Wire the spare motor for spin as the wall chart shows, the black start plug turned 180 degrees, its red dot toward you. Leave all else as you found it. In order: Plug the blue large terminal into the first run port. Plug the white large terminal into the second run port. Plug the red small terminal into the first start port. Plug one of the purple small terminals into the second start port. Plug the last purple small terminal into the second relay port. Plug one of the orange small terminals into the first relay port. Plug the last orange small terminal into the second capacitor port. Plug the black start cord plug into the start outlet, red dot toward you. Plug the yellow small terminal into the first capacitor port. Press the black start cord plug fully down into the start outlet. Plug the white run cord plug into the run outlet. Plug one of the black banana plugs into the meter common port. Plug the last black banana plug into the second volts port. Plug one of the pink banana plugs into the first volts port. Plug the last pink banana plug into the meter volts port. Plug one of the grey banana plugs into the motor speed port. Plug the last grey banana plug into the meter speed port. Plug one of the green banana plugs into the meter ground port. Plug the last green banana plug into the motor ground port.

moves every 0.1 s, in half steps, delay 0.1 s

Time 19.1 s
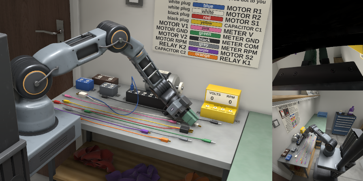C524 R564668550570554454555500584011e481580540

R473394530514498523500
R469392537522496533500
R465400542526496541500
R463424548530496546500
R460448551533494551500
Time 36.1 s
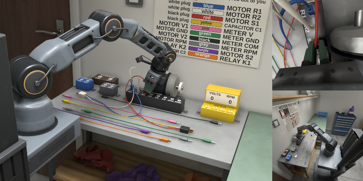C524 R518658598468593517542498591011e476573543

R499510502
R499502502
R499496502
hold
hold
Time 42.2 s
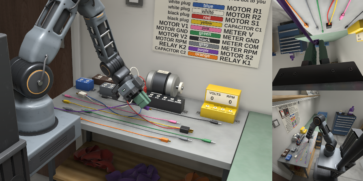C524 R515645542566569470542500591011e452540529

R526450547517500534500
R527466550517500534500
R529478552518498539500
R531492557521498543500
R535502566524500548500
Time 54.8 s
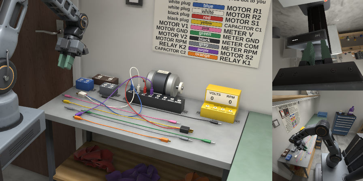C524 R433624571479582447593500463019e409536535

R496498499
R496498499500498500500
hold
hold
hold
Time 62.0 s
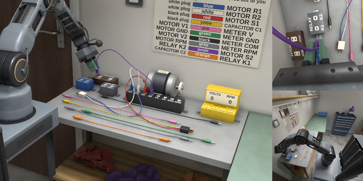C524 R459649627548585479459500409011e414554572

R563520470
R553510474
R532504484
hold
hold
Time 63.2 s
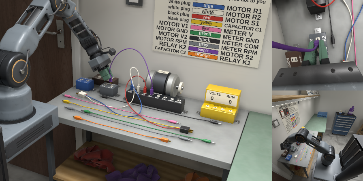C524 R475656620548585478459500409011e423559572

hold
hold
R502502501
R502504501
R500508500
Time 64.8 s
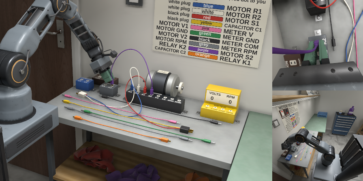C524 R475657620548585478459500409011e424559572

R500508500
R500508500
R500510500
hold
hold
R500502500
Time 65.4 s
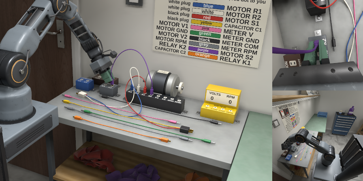C524 R475657620549584478459501409011e424560573

R500498500
R498496501
R496496501
R496500501
R499506502
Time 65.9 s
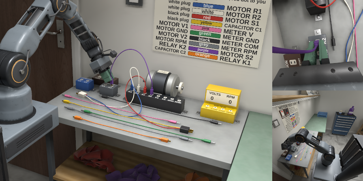C524 R474657620549585478459500409011e424559572

R500508500
R500508500
hold
hold
hold
R501512498
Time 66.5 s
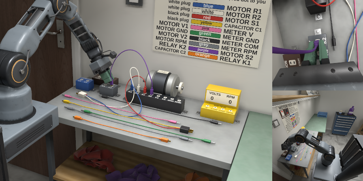C524 R474658620549585479459501409011e424560573

R500518500
R500522500
R500526500
R500534500499500504500
R501540498
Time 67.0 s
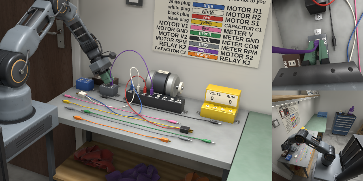C524 R474659620550584478458501409011e424561574

R501542498
R501540498
R499530498
R499518498
R499512498
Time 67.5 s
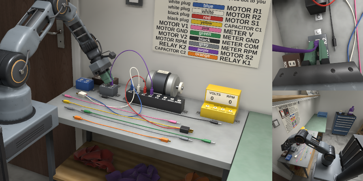C524 R474659620551583478458501409011e423561574

R499506498
R499504498
hold
hold
hold
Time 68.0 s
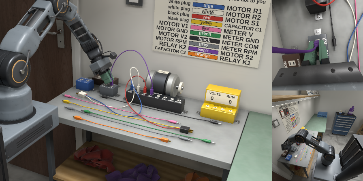C524 R475659620549585478459500409011e424561573

hold
R498510499
R498516499
R498524499
R498530499
R499538498
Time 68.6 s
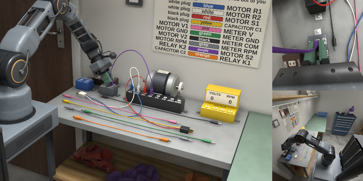C524 R475659620550584478458501409011e424561574

R499544498
R499546498
R499544498
R499532498
R499518498
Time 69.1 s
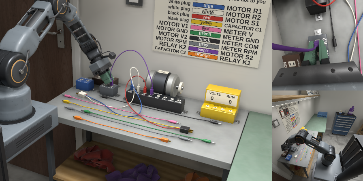C524 R475659620551583478458501409011e424562574

R499510498
R499504498
R498502499
hold
R496502499
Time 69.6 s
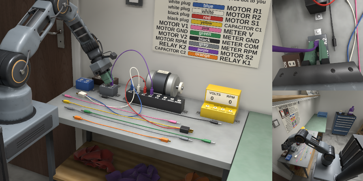C524 R475659620549585478459500409011e424561573

hold
hold
R498500499500500500510
R500498500500500500508
R501500498
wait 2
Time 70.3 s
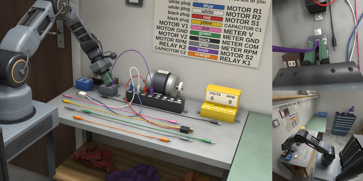C524 R475659620549584479459501409011e424561573

R501500498499500502495
R501500498499500502495
R501500498500502500495
hold
hold
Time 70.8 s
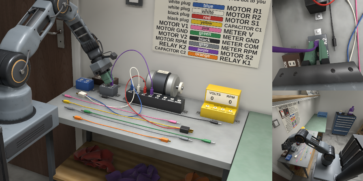C524 R475659620548585479459501409011e424560573

R501500498498500499500
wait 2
R501510498
R501520498
R501530498
R501538496
hold
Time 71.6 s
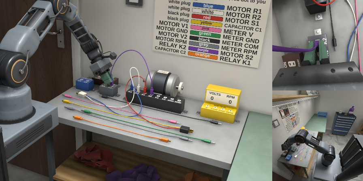C524 R475659620550584478458501409011e424562574

hold
R501528496
R501516496
R501508496
R501502496
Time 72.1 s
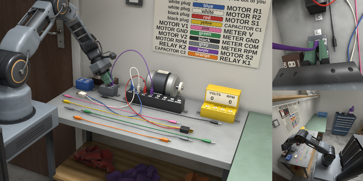C524 R475659620550584478458501409011e424561574

hold
R501500498
hold
hold
R501506498
R501512498
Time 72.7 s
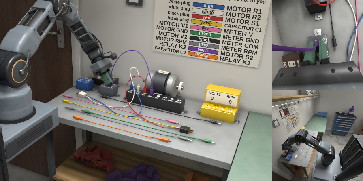C524 R475659620549585478459500409011e424561573

R501520498
R501528498
R501534498
R501540498
hold
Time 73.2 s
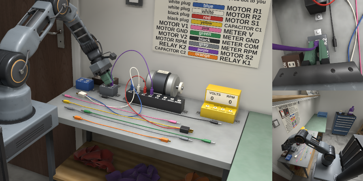C524 R475660620550584478458501409011e424562574

hold
R501526498
R501514498
R501504498
R501498498
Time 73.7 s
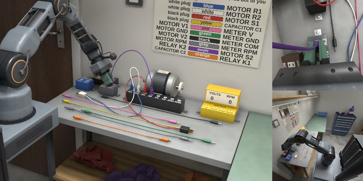C524 R475660620550584478458500409011e424562574

R499496498
hold
hold
R499496498500500500510
R498496499500500500508
hold
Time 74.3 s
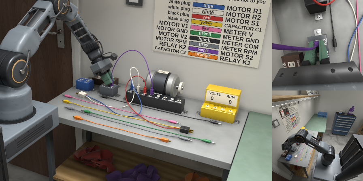C524 R475660620548585479459501409011e424561573

hold
R491486504
R474462511
R461430514503500505500
R454404510506500516500
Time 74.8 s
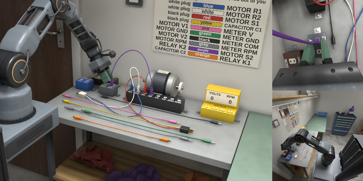C524 R472656621548585479459501409019e422558572

R465406490509490526500
R488432463511470534500
R508466442508456536500
R521492435506448529500
R524506438504446524500
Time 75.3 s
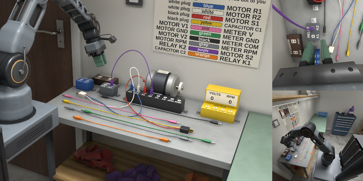C524 R466637615529595492477499403019e419542557

R525508441500448523500
R526508439498448520500
R528508437496446520500
R531506434493444517500
R535506431492438514500
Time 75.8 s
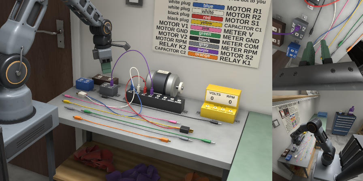C524 R473638599510599503525500403019e424537546

R538504426490432514500
R542502420490428512500
R545500417489426509500
R547500418490424507500
R549500418488424505500
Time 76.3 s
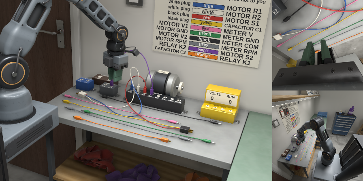C524 R483639578497600497577500436019e431538539

R549500418487422502500
R550500421485422502500
R549502425484424499500
R550506429478426498500
R547510432471428494500
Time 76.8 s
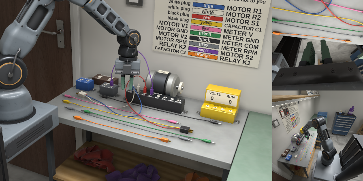C524 R496639557500599484600500501019e436539534

R545514438466432488500
R539520443462434481500
R533522451461440476500
R528524460464450473500
R523524469468458472500
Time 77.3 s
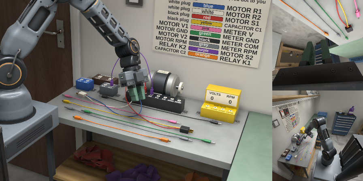C524 R508644539532586460578500562019e439540534

R518522474474462474500
R515520477479466473500
R513520477481468472500
R518528474483468472500
R525536472485468473500
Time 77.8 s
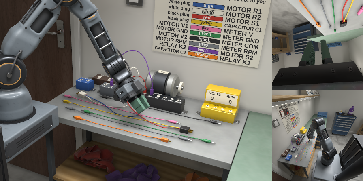C524 R512649532561567458557500582019e443543535

R531544473488476478500
R530548482493486488500
R524538488497494495500
hold
hold
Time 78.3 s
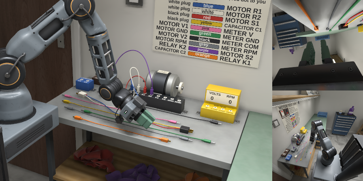C524 R519660526577553465541500591019e454554534

hold
R500502500
R504502499
R522508490500502500500
R541514481500506500500
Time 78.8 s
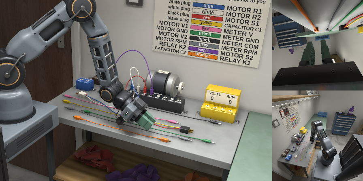C524 R520661526578553465541500591019e455554534

R553518476500508500500
R548520478500506500500
R531526486
R514528494500502500500
R505524497
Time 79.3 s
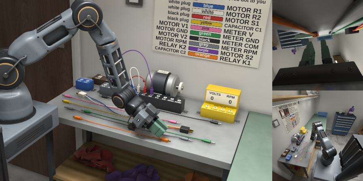C524 R531666521576553462545500589019e461562531

R501518498
R500510500
hold
hold
R500500500500500500481
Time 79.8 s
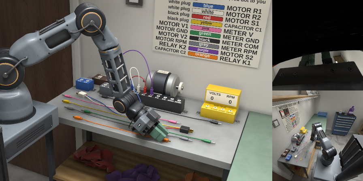C524 R532670520575553461546500589019e463565532

hold
hold
hold
hold
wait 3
R491468508
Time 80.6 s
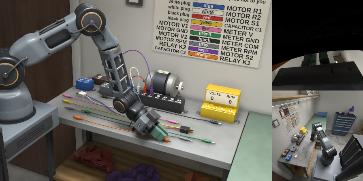C524 R532670520575553461546500589011e463565532

R481434515501502502500
R468408530503510505500
R462400545506518508500
R456398558507524510500
R452400565509528513500
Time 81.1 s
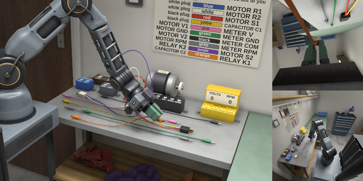C524 R524650528570557456553499585011e451550534

R451404569509532513500
R448410572511538513500
R440420577513552512500
R436434579513564512500
R436458577514572510500
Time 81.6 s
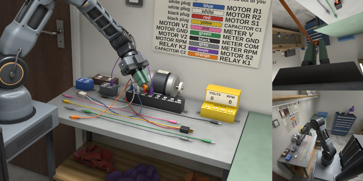C524 R510626547544568442581499559011e434539538

R440480570512578508500
R444492565513580506500
R446500564512580503500
R445502561510580501500
R446504564511580499500
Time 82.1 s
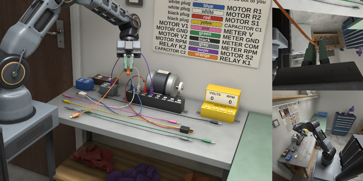C524 R494622565496577436600499492011e438545547

R446504566511582497500
R448504566511580497500
R447502568509580496500
R448502570508580494500
R448504570507580491500
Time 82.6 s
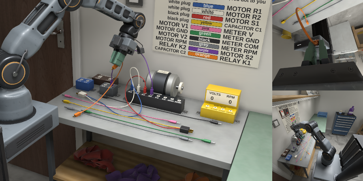C524 R480622582460583461569499428011e440550551

R450504573507580490500
R449508577509578482500
R446514580508574471500
R445524584506566458500
R445532582502558449500
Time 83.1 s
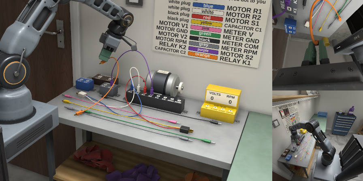C524 R466625602462592496507499400011e433544549

R451536575496546443500
R455538568492534441500
R461538564489524443500
R464538558487520444500
R465540557483522443500
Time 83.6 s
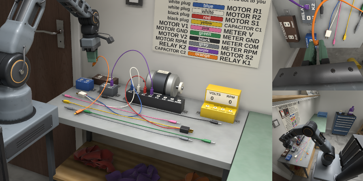C524 R454634621513599495473499404011e418541556

R472548554481522443500
R501568532484518454500
R537584502489510472500
R558570479495504488500
R564546473499502496500
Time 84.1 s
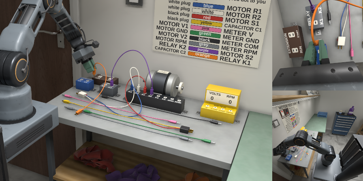C524 R457653628548585478459499409011e414558575

R560522473
R551510475
R530504484
R510500495
hold
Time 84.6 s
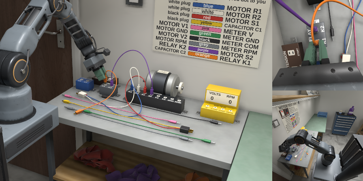C524 R467656623548585478459500409011e420559574

hold
R500504500
R500506500
R500508500
R500508500
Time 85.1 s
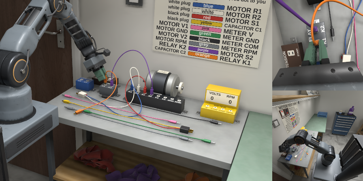C524 R467657623548585478459500409011e420560574

R500508500
R500508500
hold
hold
R500514500
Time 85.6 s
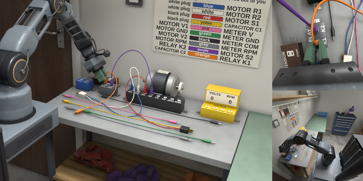C524 R467658623549584478459500409011e420560575

R500522500
R498526499
R500532500
R500538500
R501536498
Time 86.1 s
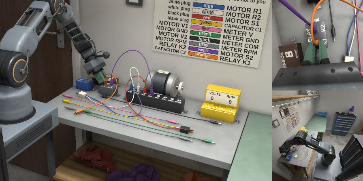C524 R467660624550583477458500409011e420562576

R501538498
R501536498
R501524498
R501512498
R501504498
